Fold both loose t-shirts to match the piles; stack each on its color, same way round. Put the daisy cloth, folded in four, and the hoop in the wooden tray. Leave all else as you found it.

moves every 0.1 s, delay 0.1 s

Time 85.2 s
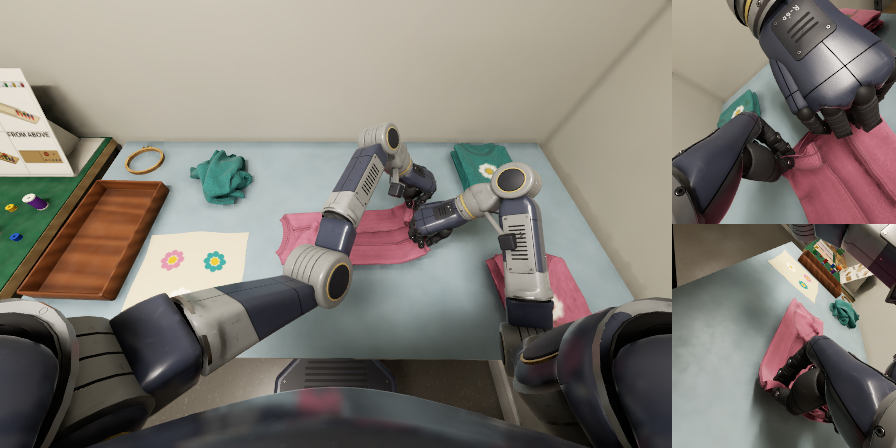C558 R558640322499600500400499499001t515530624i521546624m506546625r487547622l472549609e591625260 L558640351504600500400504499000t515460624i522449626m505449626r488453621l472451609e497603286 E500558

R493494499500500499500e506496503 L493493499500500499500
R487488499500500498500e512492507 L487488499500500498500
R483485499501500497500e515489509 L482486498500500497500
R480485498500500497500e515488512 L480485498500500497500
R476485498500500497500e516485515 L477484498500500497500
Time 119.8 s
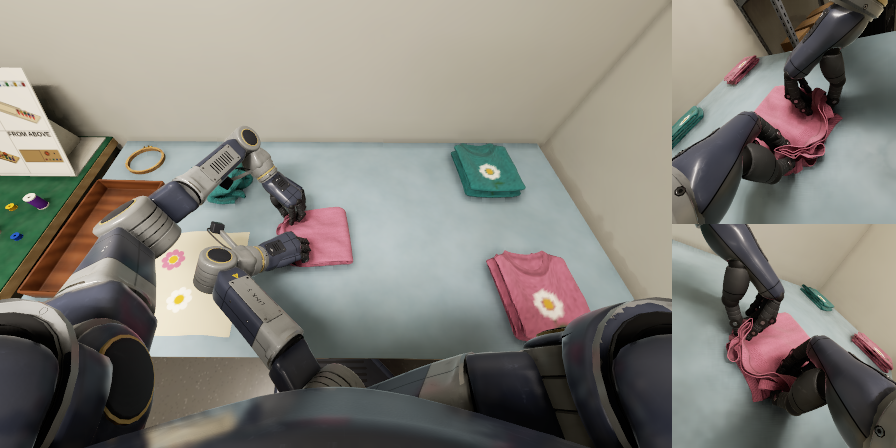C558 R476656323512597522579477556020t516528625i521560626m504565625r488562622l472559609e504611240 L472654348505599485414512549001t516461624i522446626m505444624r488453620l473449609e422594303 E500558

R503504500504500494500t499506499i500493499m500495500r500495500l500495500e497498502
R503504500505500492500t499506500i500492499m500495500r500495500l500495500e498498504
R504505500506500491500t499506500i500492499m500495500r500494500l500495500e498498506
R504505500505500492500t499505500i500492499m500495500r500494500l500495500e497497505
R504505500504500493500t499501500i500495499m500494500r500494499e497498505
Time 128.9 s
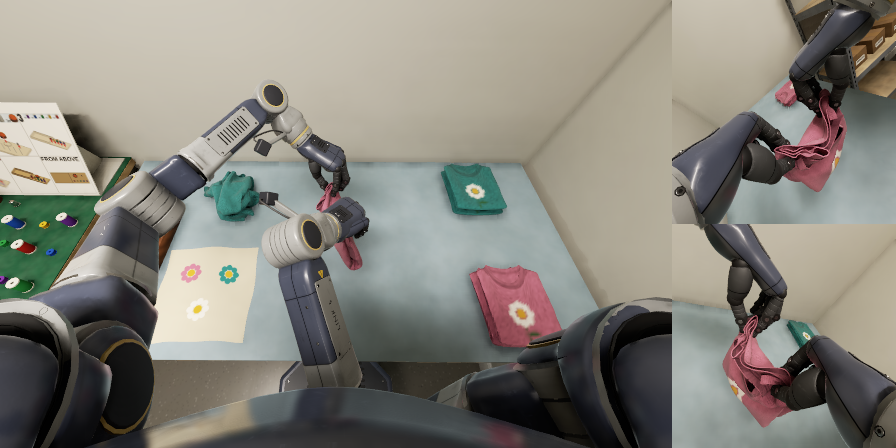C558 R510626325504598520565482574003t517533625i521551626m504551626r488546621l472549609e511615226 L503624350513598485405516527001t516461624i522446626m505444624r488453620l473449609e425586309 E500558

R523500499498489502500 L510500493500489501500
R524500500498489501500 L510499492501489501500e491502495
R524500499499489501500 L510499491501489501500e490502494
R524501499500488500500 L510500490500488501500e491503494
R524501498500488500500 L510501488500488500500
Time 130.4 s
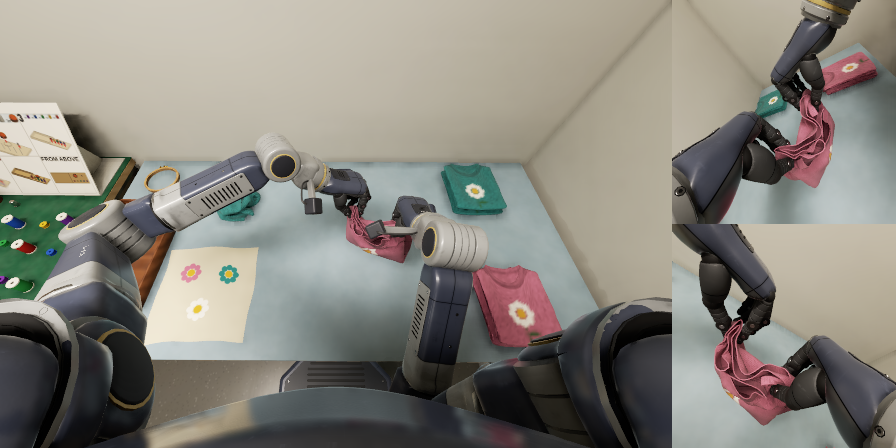C558 R541627325491599514507487599003t518533625i521551626m504551626r488546621l472549609e534630234 L516625334516599495407514465001t515461624i522446626m505443624r488453620l473449609e413592299 E500558

R509501499501489501500 L506500486500490500500
R508501499500491500500 L505500487500491500500
R506501499500492500500 L504500489500492500500
R504501499500493500500 L503500491500493500500
R503501499500495500500 L502500493500495500500
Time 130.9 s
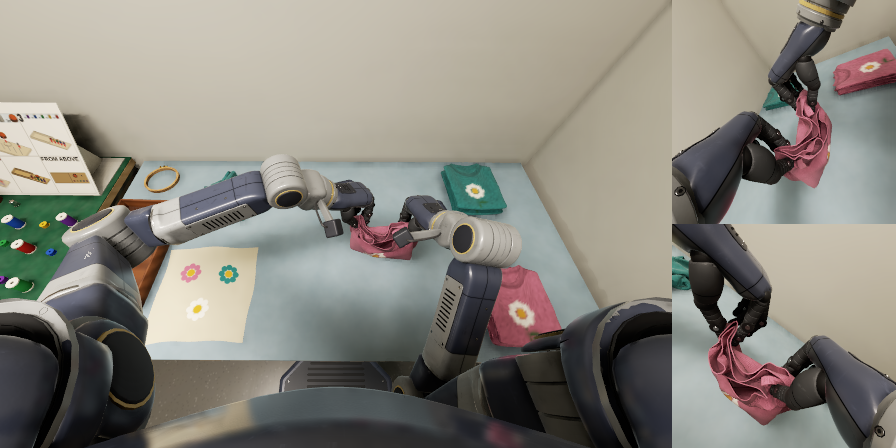C558 R545628325488598512488486598003t518533625i521551626m504550626r488546621l472549609e543633239 L519626327517599499416514448001t514461624i522446626m505443624r488453620l473449609e413594298 E500558

R502500498500496500500e521502501 L502500494500496500500e501501500
Re517502500 L501500496
Re507501501
R500500499e502500501
R500500499e501499500
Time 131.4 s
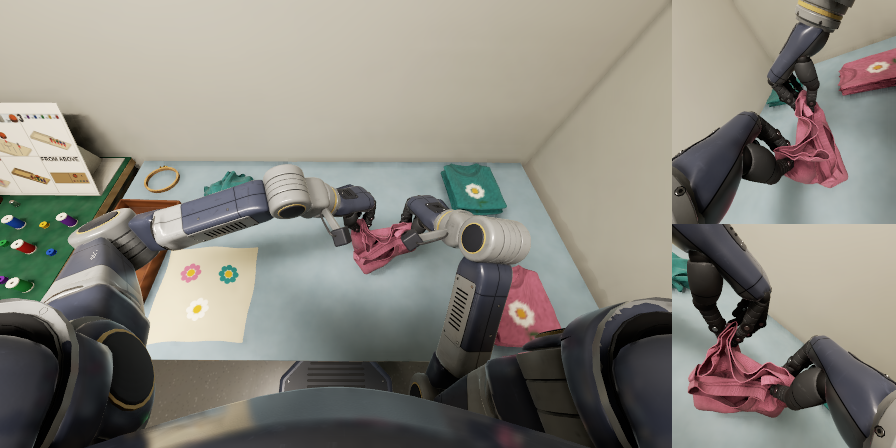C558 R546628325487599512482486597003t518533625i521551626m504550626r488546621l472549609e550634240 L520626325517599500419514443001t514461624i522446626m505443624r488453620l473449609e414595298 E500558

Re501499500
Re501500501
Re501500501
hold
hold
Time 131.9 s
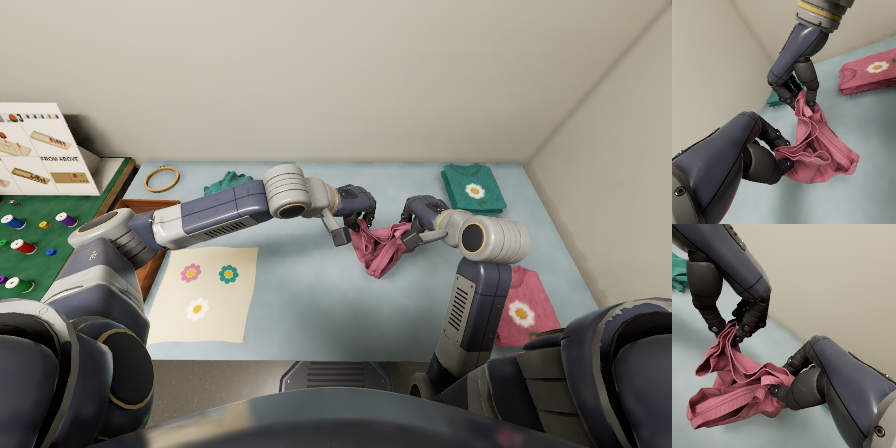C558 R546628325487599512482486597003t518533625i521551626m504550626r488546621l472549609e550634240 L520626325517599500419514443001t514461624i522446626m505443624r488453620l473449609e414595298 E500558

hold
L499500498
hold
R499500498
hold
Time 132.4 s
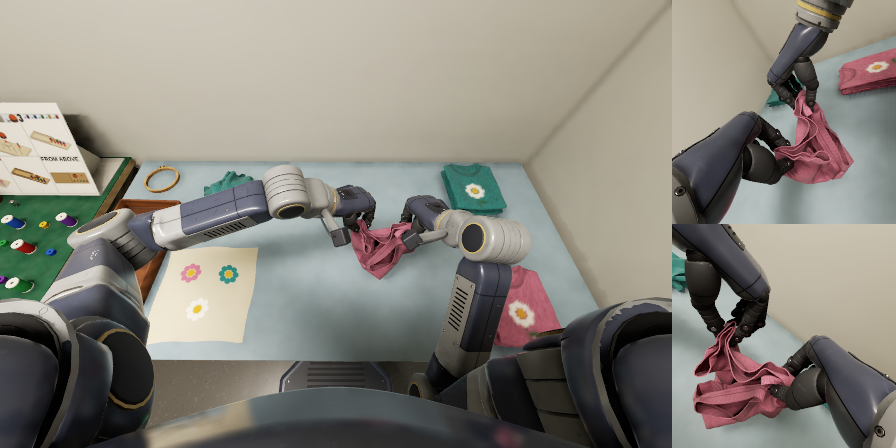C558 R546628325487598512482486597003t518533625i521551626m504550626r488546621l472549609e550634239 L520626325517599500419514443001t514461624i522446626m505443624r488453620l473449609e414595297 E500558

hold
hold
hold
hold
hold
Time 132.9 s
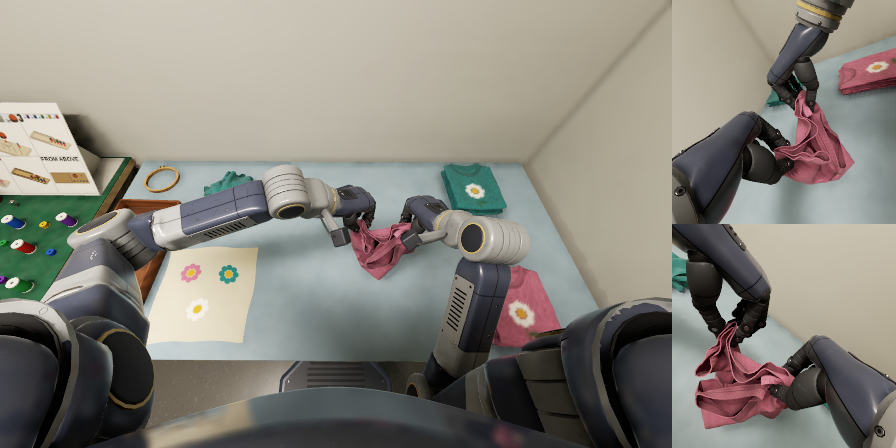C558 R546628325487598512482486597003t518533625i521551626m504550626r488546621l472549609e549634239 L520626325517599500419514443001t514461624i522446626m505443624r488453620l473449609e414596297 E500558

hold
hold
hold
hold
hold
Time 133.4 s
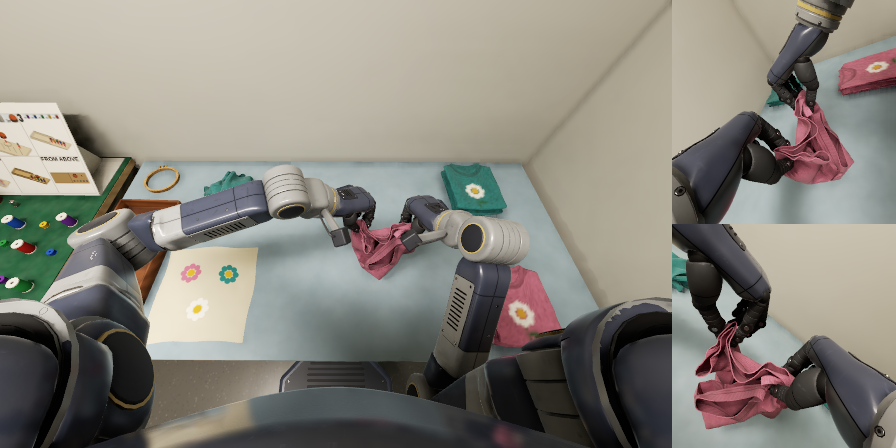C558 R546628325487598512482486597003t518533625i521551626m504550626r488546621l472549609e549634239 L520626325517599500419514443001t514461624i522446626m505443624r488453620l473449609e414595297 E500558

hold
hold
hold
hold
B503499492
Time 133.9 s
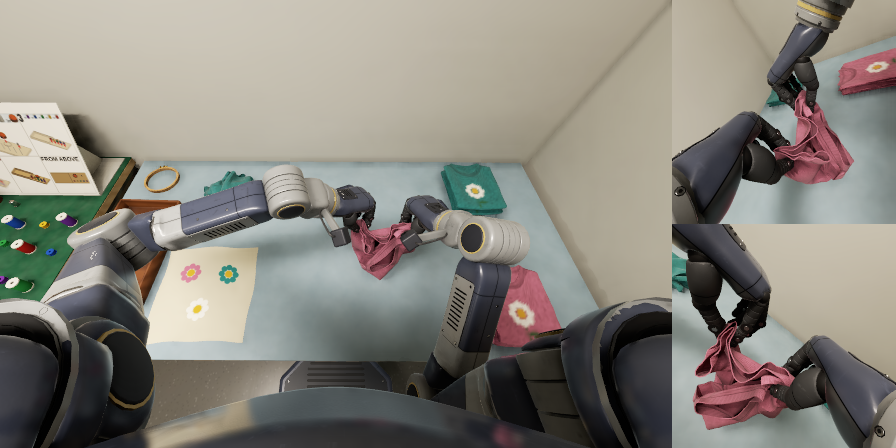C558 R546628325487598512482486597003t518533625i521551626m504550626r488546621l472549609e549634239 L520626325517599500419514443001t514461624i522446626m505443624r488453620l473449609e414595297 E500558

B509497477
B515494460
B521492447
B524491438
B525490434
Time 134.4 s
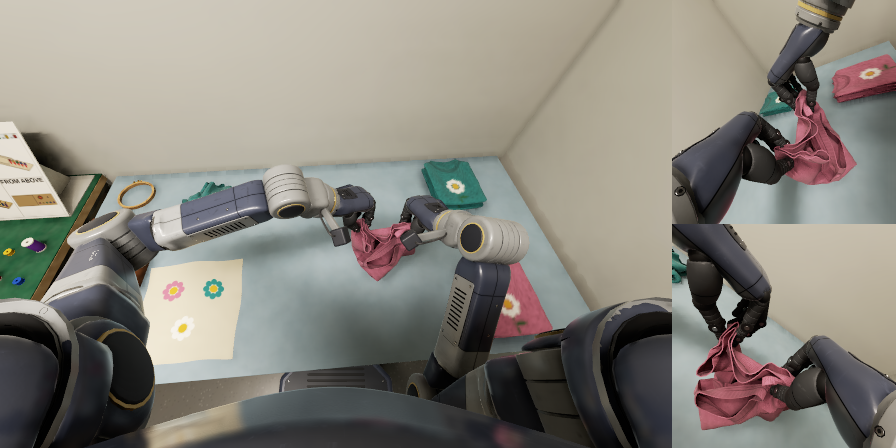C558 R546628326488599512482486597003t518533625i521551626m504550626r488546621l472549609e550634240 L520626326517598500419514443001t514461624i522446626m505443624r488453620l473449609e415596298 E500558

B524490436
B522491443
B518493454
B512496469
B505498486
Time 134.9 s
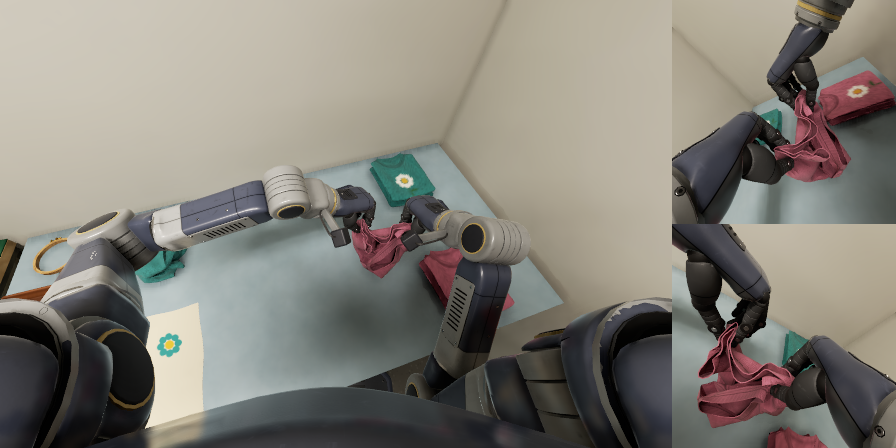C558 R546628325487598512482486597003t518533625i521551626m504551626r488546621l472549609e548634239 L520626325517599499419514443001t515461624i522446626m505443624r488453620l473449609e413595297 E500558

hold
hold
hold
hold
hold
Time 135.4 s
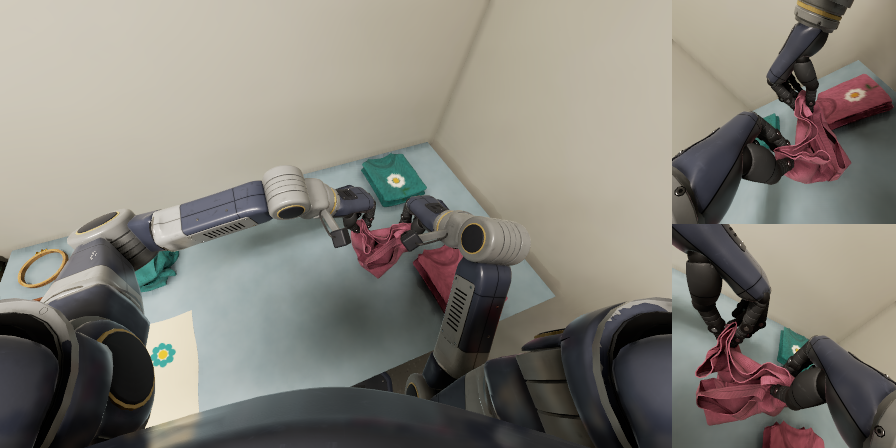C558 R546628325487598512482486597003t518533625i521551626m504551626r488546621l472549609e549634240 L520626325517599500419514443001t515461624i522446626m505443624r488453620l473449609e414596298 E500558

hold
hold
R500499498
hold
hold
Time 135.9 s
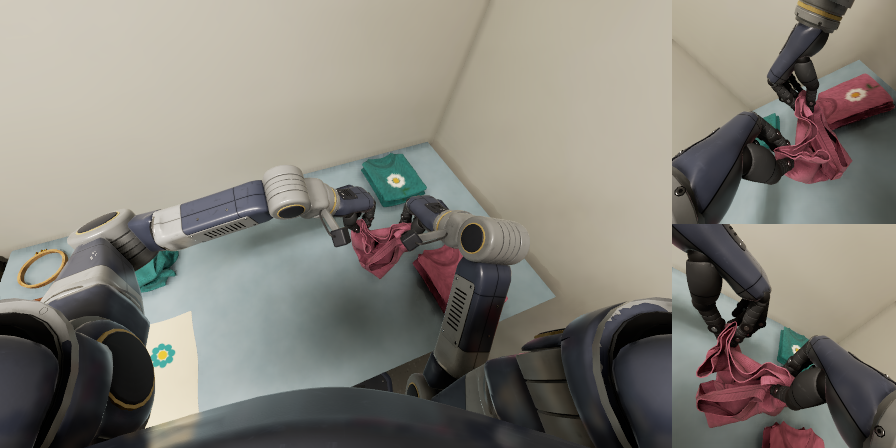C558 R546628325487598512482486597003t518533625i521551626m504551626r488546621l472549609e549634239 L520626325517599500419514443001t515461624i522446626m505443624r488453620l473449609e414596297 E500558

hold
hold
hold
hold
hold
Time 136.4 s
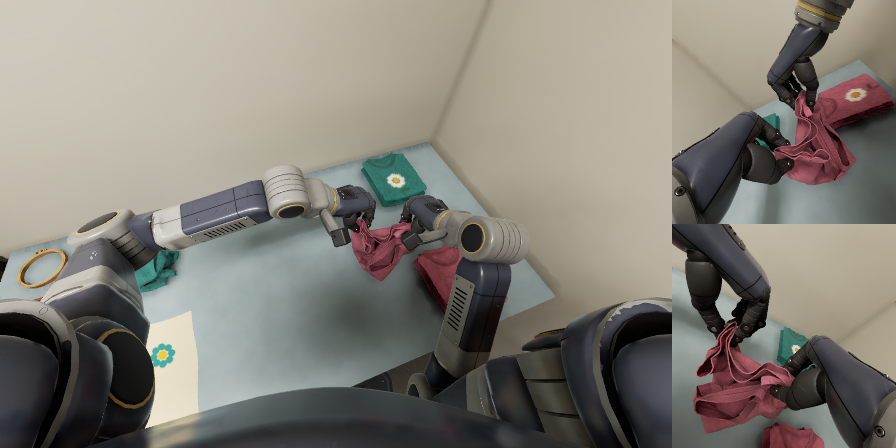C558 R546628325487599512482486597003t518533625i521551626m504551626r488546621l472549609e550634239 L520626325517599500419514443001t515461624i522446626m505443624r488453620l473449609e414595297 E500558

hold
hold
hold
R503499497 L503499497
R507499495 L507498495
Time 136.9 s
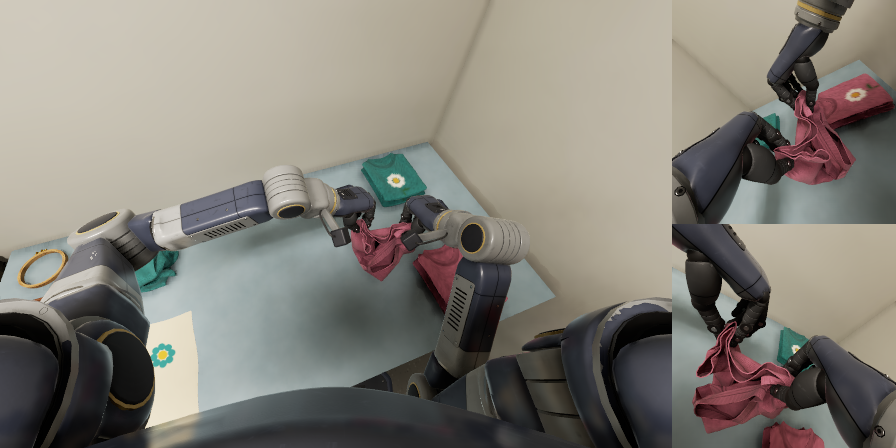C558 R546628325487598512482486597003t518533625i521551626m504551626r488546621l472549609e550634239 L520626325517599500419514443001t515461624i522446626m505443624r488453620l473449609e414596297 E500558

R510499494 L511498493
R512498493 L514498492
R515498492 L516498491500499500500
R518498491 L518497489
R520497490 L521496488
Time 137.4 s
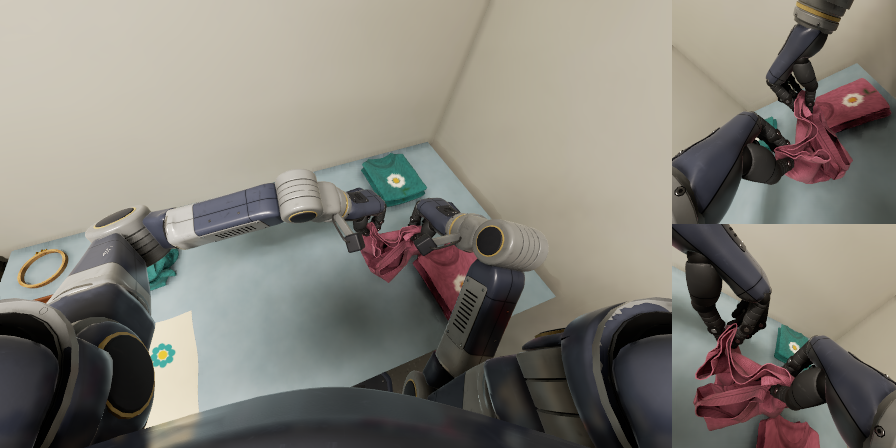C558 R552627322487598512482486597003t518533625i521551626m504551626r488546621l472549609e547634240 L526626322517599499419514442001t515461624i522446626m505443624r488453620l473449609e419596300 E500558

R522497489 L523496487
R524497488 L525497486500499500500e525500511
R525497487 L526497485e527498511
R525497487 L526497485e528498510
R525497488 L525497484501499500500e529499508
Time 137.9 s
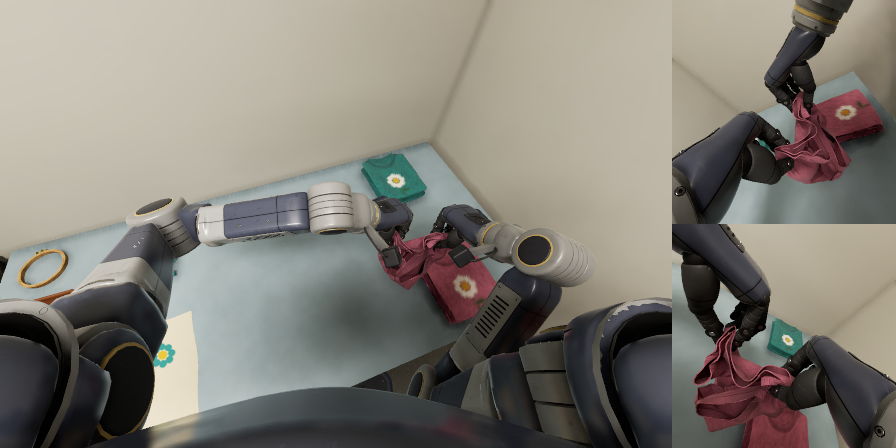C558 R564626317487598512482486597003t518533625i521551626m504551626r488546621l472549609e550634241 L539624315517599499420513441001t515461624i522446626m505443624r488453620l473449609e432597306 E500558

R525498488 L526497484e530499507
R525498487500499500500e517501501 L526498485e530498506
R525498488e515501502 L526498485e530498504
R522498489e514500503 L523498485500499499500e528498503
R514499492 L514499490e517499501
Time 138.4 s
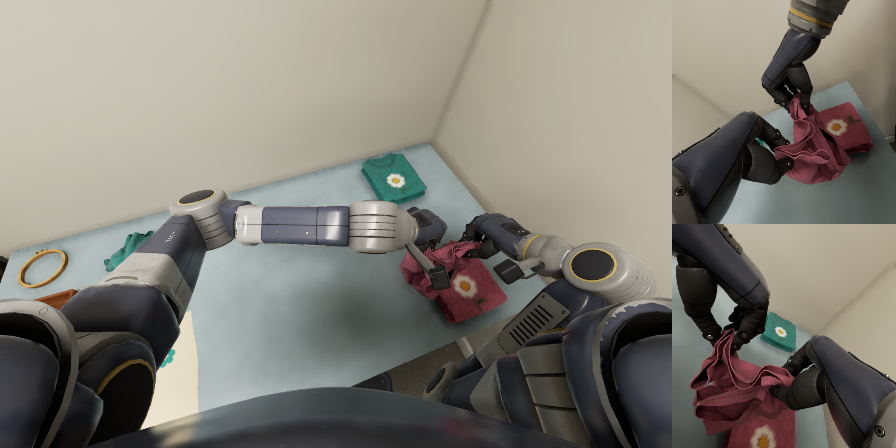C558 R577625311487598512481486597003t518533625i521551626m504551626r488546621l472549609e559635241 L553623308517599500421514441001t515461624i522446626m505443624r488453620l473449609e449596310 E500558

R504499497 Le506500500
hold
hold
hold
hold
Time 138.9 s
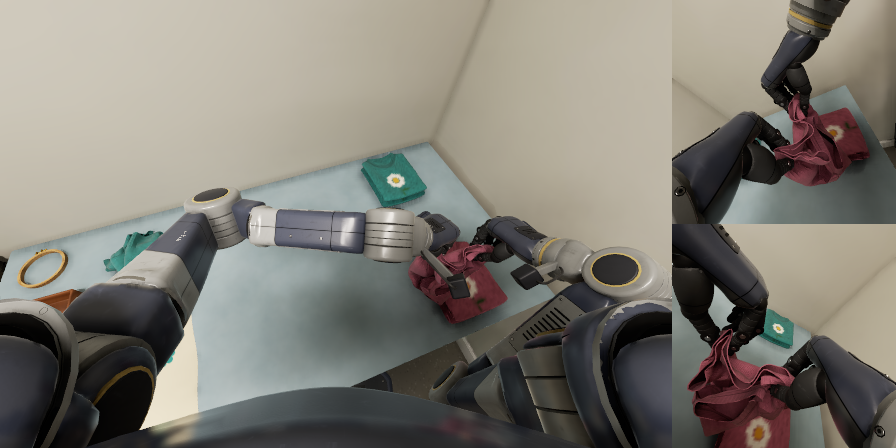C558 R581624310487598512481486597003t518533625i521551626m504551626r488546621l472549609e561635242 L557623305518598500421514440001t515461624i522446626m505443624r488453620l473449609e453595310 E500558

hold
R510499494 L511499492
R521499489 L521499487500499501500
R526500488499500500500 L527499485
R526500488498499500500 L528499485499498501500
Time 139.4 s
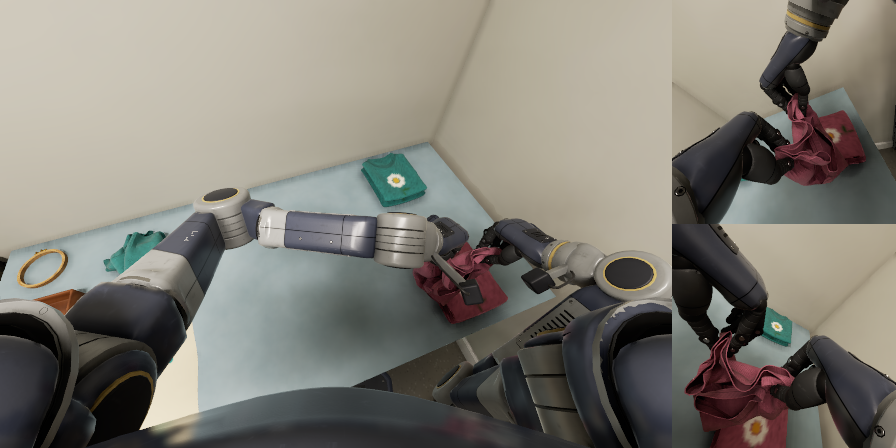C558 R586624307487598512482486597003t518533625i521551626m504551626r488546621l472549609e564634242 L562623303517599500422514439001t515461624i522446626m505443624r488453620l473449609e459595310 E500558

R526499489498499499500 L527499485498498502500
R525499489498499499500 L525499485e532490496
R524499489498499499500 L525499485499499501500
R524499488498499499500 L525500485499498501500
R523499488498499499500 L523499484499498501500
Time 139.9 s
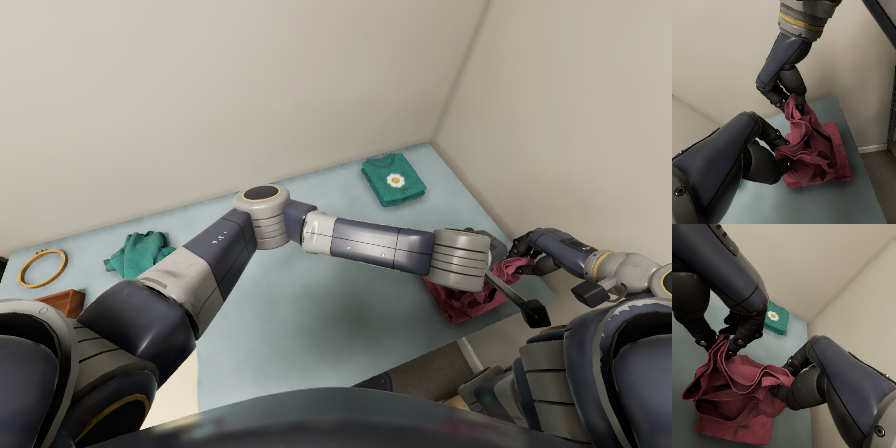C558 R600625302488599508480490597003t518533625i521551626m504551626r488546621l472549609e575633241 L576623295514599498423510437001t515461624i522446626m505443624r488453620l473449609e476591308 E500558

R521500488497499499500 L521499484499499501500
R517501488 L518501485499499502500
R514501489498500499500e511496494 L515502487499499501500
R512502490498500499500e509496493 L512502488499500501500
R510504491498500499500e506497495 L510503489499500501500
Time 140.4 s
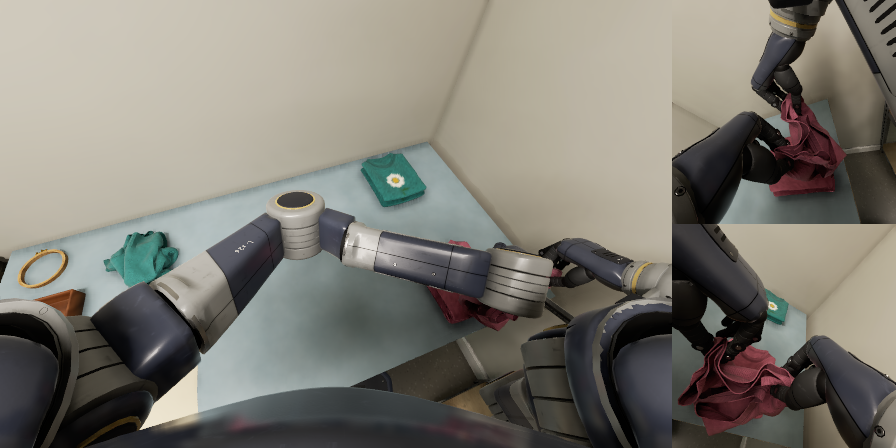C558 R611625296489599504478494597003t518533625i521550626m504550626r488546621l472549609e582630239 L587623288511599496424506435001t515461624i522446626m505443624r488453620l473449609e490589303 E500558

R507504492e503498496 L508504490499500501500
R505503494499500500500 L505503492
R503501496 L502501496
hold
hold
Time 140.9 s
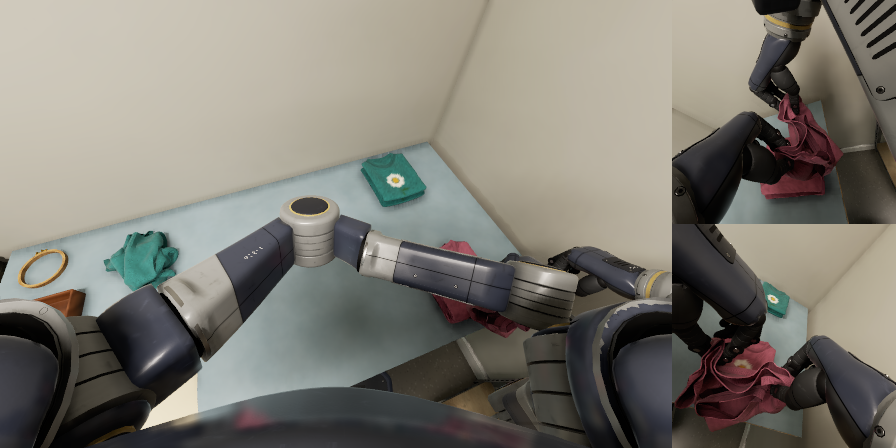C558 R615627293489599501478496598003t518533625i521550626m504550626r488546621l472549609e584630237 L592625284509599495424504435001t515461624i522446626m505443624r488453620l473449609e494588300 E500558

hold
hold
hold
R498499500 L498499498
hold
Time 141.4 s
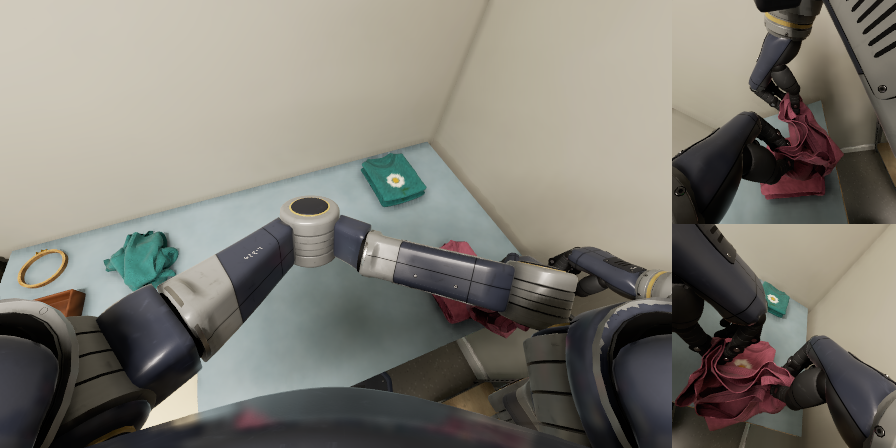C558 R615627293489599501478496598003t518533625i521550626m504550626r488546621l472549609e584630237 L592625284509599495424504435001t515461624i522446626m505443624r488453620l473449609e494588300 E500558

R498498499 L498499499
hold
R499499499
hold
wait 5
R499502500 L498502500
